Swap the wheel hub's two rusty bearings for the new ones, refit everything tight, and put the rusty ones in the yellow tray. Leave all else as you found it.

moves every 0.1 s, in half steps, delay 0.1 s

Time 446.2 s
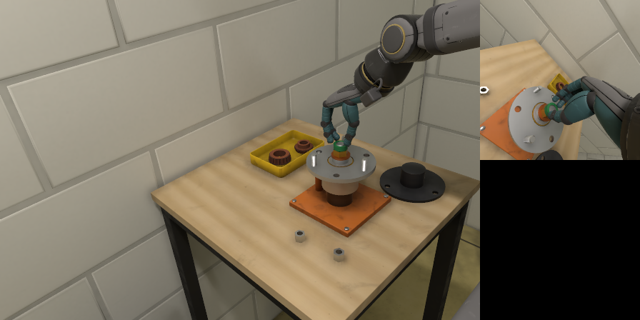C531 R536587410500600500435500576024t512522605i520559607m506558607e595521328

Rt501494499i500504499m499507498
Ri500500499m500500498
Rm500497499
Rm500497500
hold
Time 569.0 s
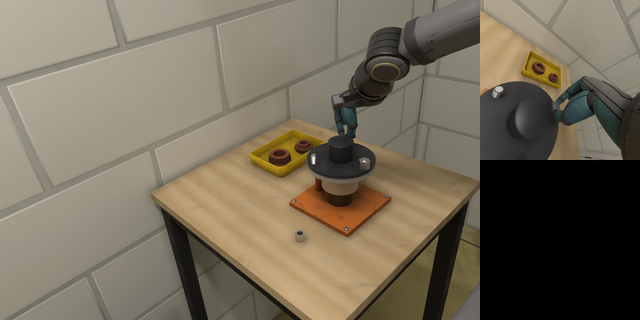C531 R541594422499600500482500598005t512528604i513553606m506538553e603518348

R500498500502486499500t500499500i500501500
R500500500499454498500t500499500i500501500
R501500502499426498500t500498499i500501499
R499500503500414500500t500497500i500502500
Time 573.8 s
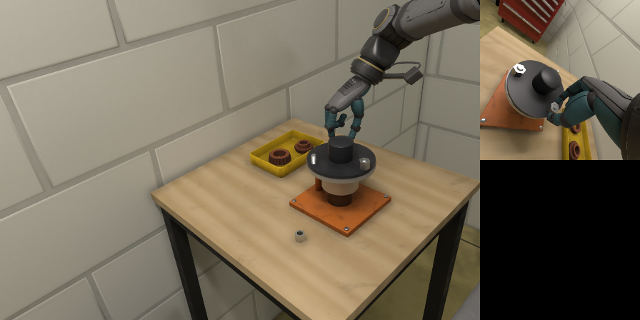C531 R540594423501600500414501449011t512522604i513556606m505537561e584526365

R502500499498448501500i500493500
R502500499498482501500t500504500i500493499
Rt501500500i500497499
Rt501507498i501492497m500500499
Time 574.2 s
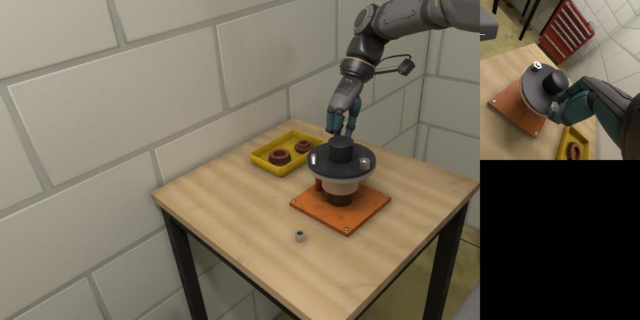C531 R540594423500600500423500437007t512524605i513551605m505537562e581529370

Rt502514496i503486495m500500497
Rt502518494i503483493
Rm500500497
Rt503517494i503483493m500500497
hold
R503498498500524500500m500500497
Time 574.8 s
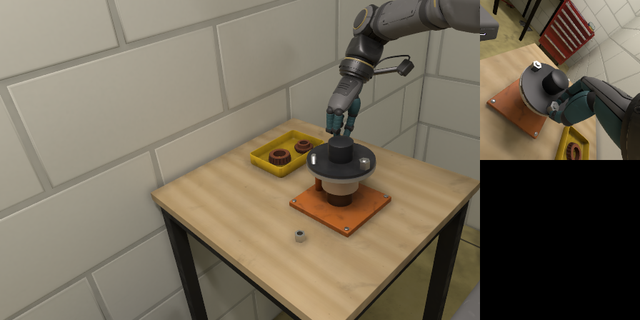C531 R540594423500600500423500437004t511527604i514550605m505537558e581529370

R504498499500568500500e528468452
R506498498500612500500
R506498498500636500500t507515495m500500498
R508498497500640500500
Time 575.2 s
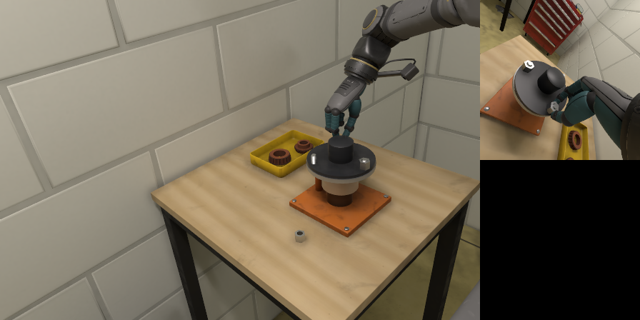C531 R540594423500600500402500481002t508528603i516549605m505537556e587523361

R507498496499634498500t510515495m500500498
R507500496500624500500
R504498495500610500500
R501498494501598502500t510513495m500501499
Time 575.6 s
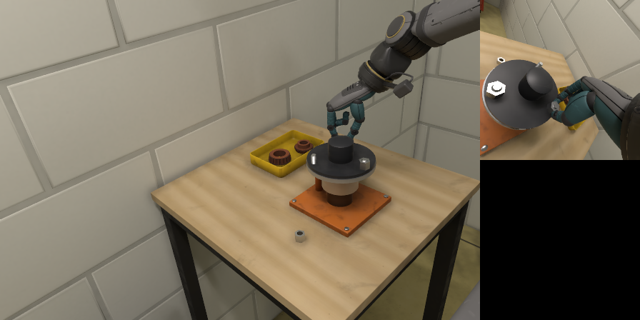C531 R541594424502600499411502545002t509529603i516551605m505537554e602518351

R497498492501590502500
R497498492502586503500
R496498493501590502500
R496498493501594502500t510513495i500482493
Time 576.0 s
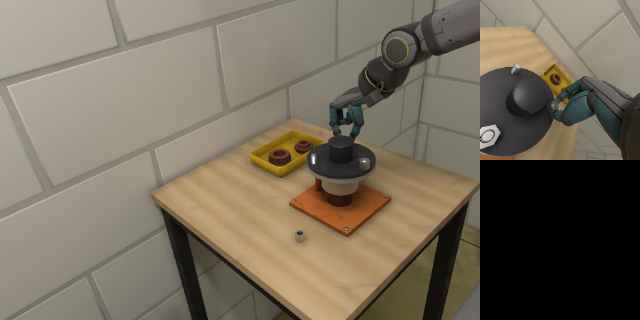C531 R542594423500600499450501587002t511529603i516551605m505538553e606518348

R494498494503578501500
Rt509512496i501483493
Rt502506498i501493498
Rt497501499i502501500
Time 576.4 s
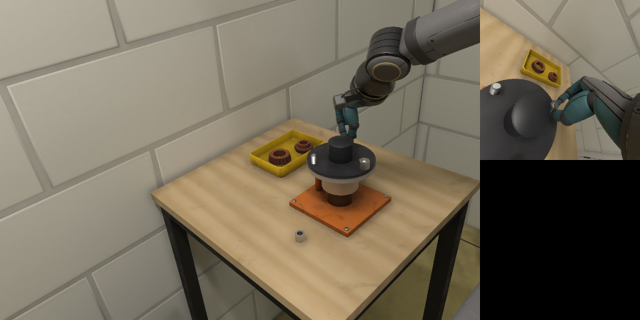C531 R542594423500600500482500598003t514528604i514550605m505538553e603518349

R491498497499476503500t497500499i501502500
R492498498498444501500t498499500i501502500
R496498501498420501500t500498500i501501500
R498498501500412500500t500497500i501501499
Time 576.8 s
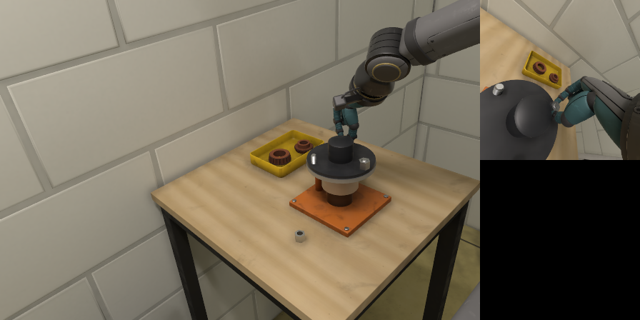C531 R541594422500600499460501591008t511526603i515555606m505538553e605518348

R499498503501414502500i501502500
R501498504501414502500i501502500
R501498504501412502500m500500501
R498498504501402502500t501498501i498501500m500499504
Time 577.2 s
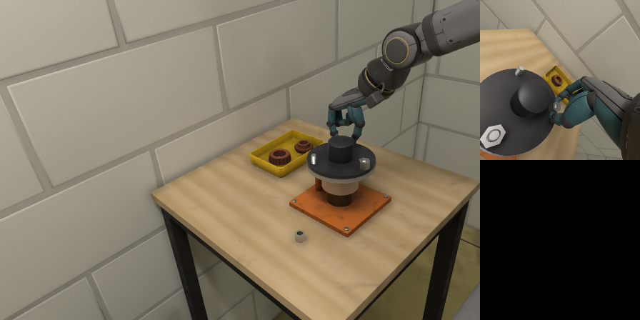C531 R541594423501600499421502562011t510524603i516557606m505538553e605518350

R495498503501392502500t502498501m500500505
R492496503501378504500m500500505
R494496502501366504500i499500500m500500504
R496498501499358503500i499500500m500499504e399550582
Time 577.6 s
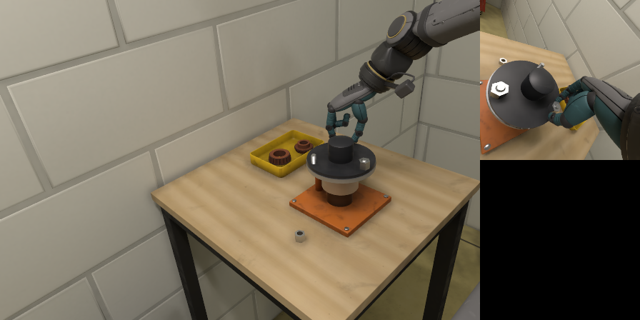C531 R540594423501600500400501501013t512522604i514557606m505537559e592521357

R497500499499358503500t501501501i499498500m500499504
R499502498498392501500t500504501i499495500
R500500500497438502500t500505500i499494500
R502500499498476501500t500506500i500494500
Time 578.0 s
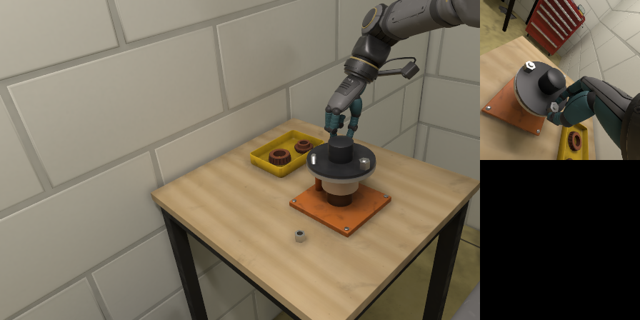C531 R540594423500600500419500441010t512523605i513555606m505536562e580529369

R502498499500496500500t500503499i500497499
R502500499500536500500t501508498i501494498m500500499
R502500499500582500500t502512496i502489496m500500497
R503498501500622500500t502514496i502488496
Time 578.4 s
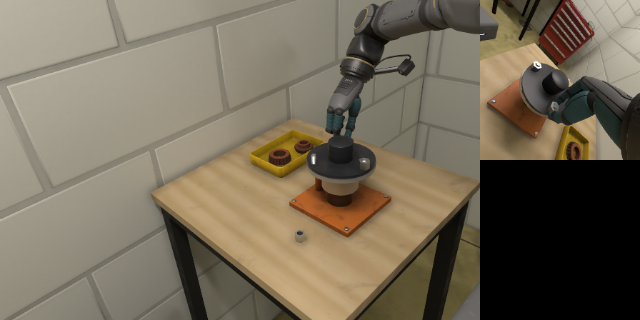C531 R540594423500600500417500444006t512525605i513551605m505536562e582527366

R504498499500638500500t503515495i502487495m500500497
R503498498498638501500t504516495i502486495m500500497
R505500497498630501500t505517494i503485494
R502500496500618500500m500500497
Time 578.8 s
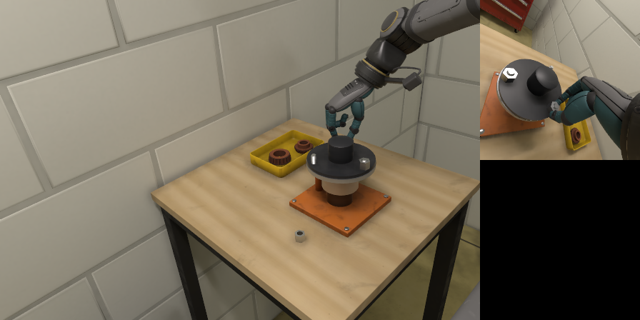C531 R540594423501600500401501516004t510527604i513551605m505537559e597519354

R502500496500604500500
R499498496501594502500
R497498495501586502500t505514495m500500498
R497498495501586502500
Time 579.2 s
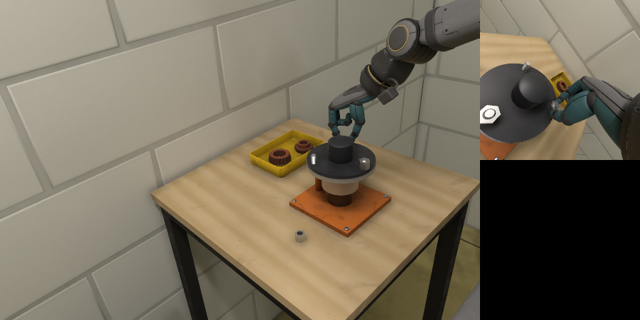C531 R541594423501600499428501569003t511529604i514552605m505537556e606518349

R495498496503590501500
R496498498503594501500t506514495m500500498
R496498498503572501500
R494498499503542501500t505511496i501487495
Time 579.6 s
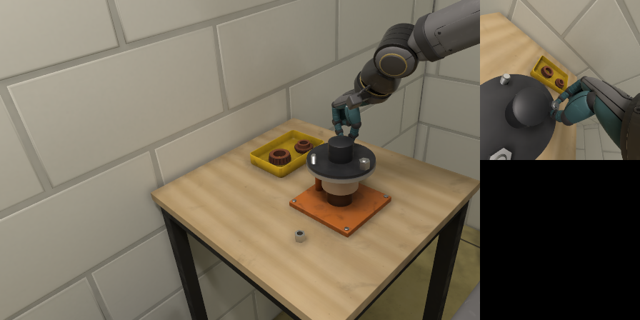C531 R541594423500600499471501596003t511529604i514552605m505537554e603518348

Rt502505499i500495499m500500501
R496498501500500500500t499500500i500501500
R496498501500470500500t500499500i501502500
R497500499498438501500t501499500i501502500
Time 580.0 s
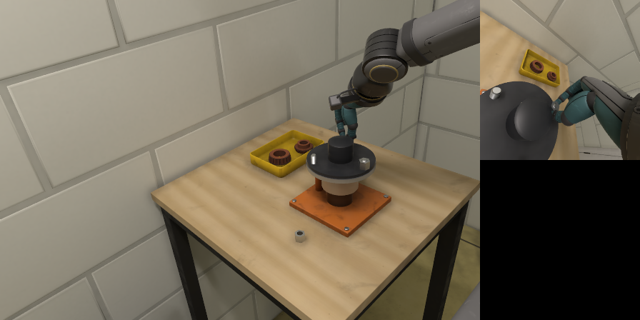C531 R541594423500600500481500598005t510527604i513553606m505537554e603518348

R498500501500416500500t501498500i500502500
R499500503501412502500t501497500i500503500
R501498504501414502500
R501498504501416502500i500501500m500500501
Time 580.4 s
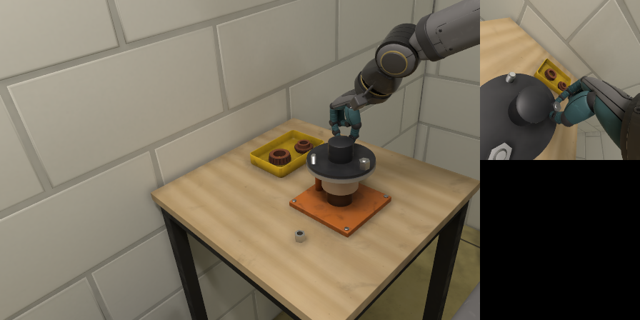C531 R541594422500600499441501581010t510524604i514557606m505537555e606518349

R499498503500410500500t501498500m500500504
R497498502501400502500i499500500m500500505
R494496502501388502500t502498501m500500505e420514534
R493496504501376504500m500500504
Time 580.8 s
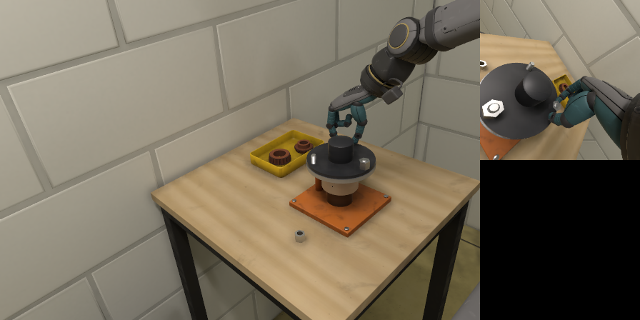C531 R541595423501600499406502533012t511522604i513557606m505536559e599519353

R492496503501364504500t501499500m500500502
R496498501499358503500m500500502
R497500499499362503500t501504500i500496500
R502502499498402501500t500505500i500494500
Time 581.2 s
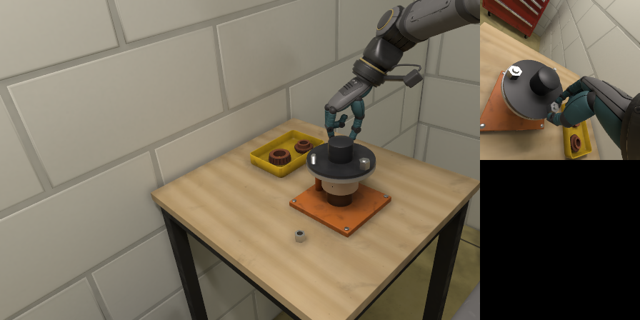C531 R540594423501600500410501457012t512522604i513557606m506536562e582526365

R502502499498446501500
Ri500494500
R502500499498500501500t500504499i500496499
R500500500500534500500t501511497i501490496m500500498
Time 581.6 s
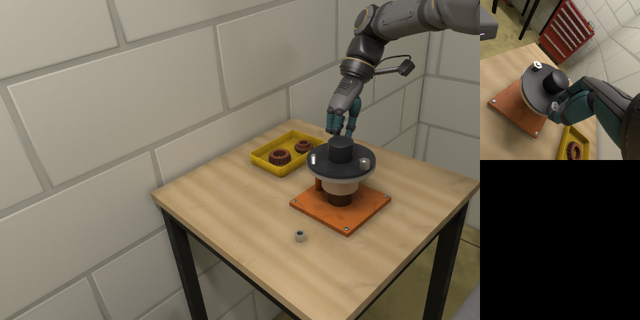C531 R540594423500600500422500437007t512524605i513552606m506536562e579529369

R501500502500568500500t502517494i503484493m500500497
R503498501500596500500t502517494
R503498501500600500500t502518494i503484494m500500497
R503498501498574501500t503515495i502487495m500500497
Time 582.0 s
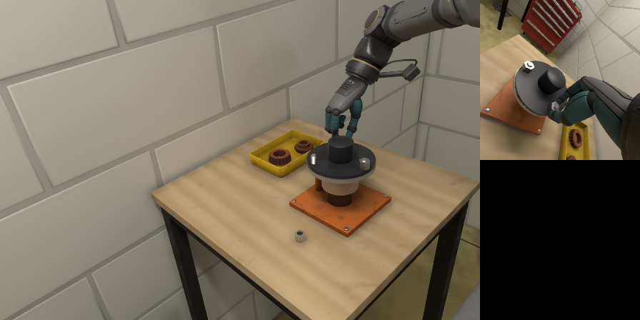C531 R540594423500600500405500470004t511526604i513550605m506537560e586523361

R503498501500540500500t504509498i501492498
R501498502t506507498i500494498m500500497
R501498502500504500500
Rt506509498i501491497m500500497
